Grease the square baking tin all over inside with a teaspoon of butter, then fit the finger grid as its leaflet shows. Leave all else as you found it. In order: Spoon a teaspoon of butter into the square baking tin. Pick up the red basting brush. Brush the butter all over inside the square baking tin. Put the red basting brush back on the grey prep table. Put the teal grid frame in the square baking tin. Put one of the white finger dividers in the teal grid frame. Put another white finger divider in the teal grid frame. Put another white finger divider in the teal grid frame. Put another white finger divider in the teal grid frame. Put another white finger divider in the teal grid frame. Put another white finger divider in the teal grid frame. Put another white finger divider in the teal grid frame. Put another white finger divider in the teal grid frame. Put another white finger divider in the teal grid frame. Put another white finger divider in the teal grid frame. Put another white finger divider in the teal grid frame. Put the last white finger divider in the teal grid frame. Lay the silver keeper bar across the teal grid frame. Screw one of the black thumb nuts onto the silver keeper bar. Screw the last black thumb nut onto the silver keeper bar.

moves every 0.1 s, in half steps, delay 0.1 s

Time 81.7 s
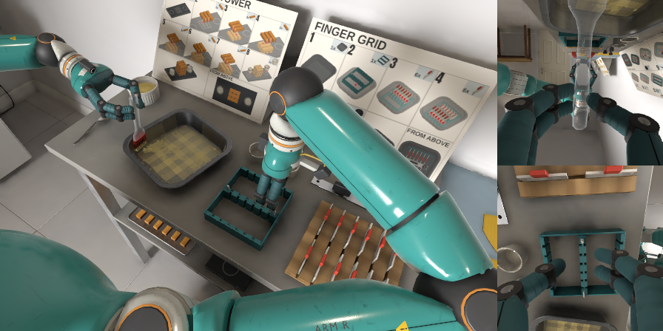C551 R516618329500600500448500414033t500474646i512524647m488524647e554573266 L439604372583525450552497585012t500516645i512487646m488487646e326582365

L500502500499500501500
hold
L499500496
L489500480
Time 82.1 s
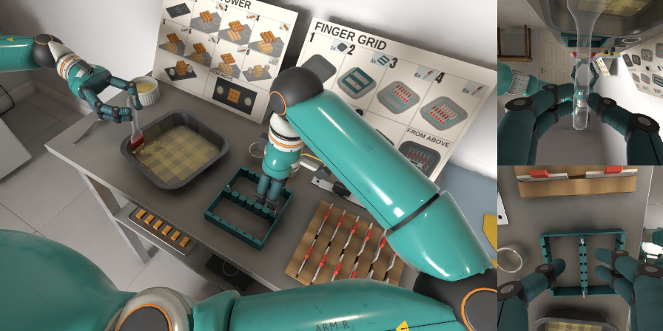C551 R517618329500600500448500414033t500474646i512524647m488524647e554573267 L439604371583525450552498585012t500516645i512487646m488487646e325581364

L480500463
L487500453499500499500
L503500452
L517500455497500497500
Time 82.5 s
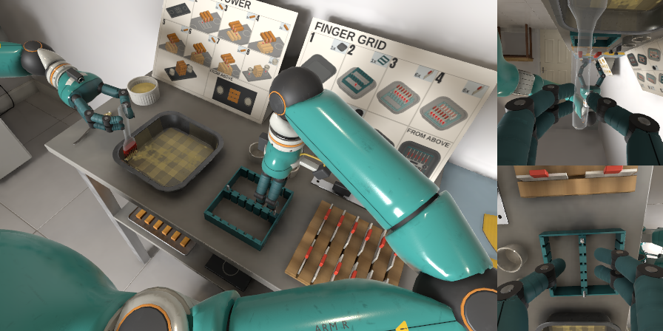C551 R516618329500600500448500414033t500474646i512524647m488524647e554573267 L437604362583524450552498585012t500516645i512487645m488487646e320581361

L527500462497500497500
L533500467494500494500
L535498473493500490500
L537498477493500487500e524518518
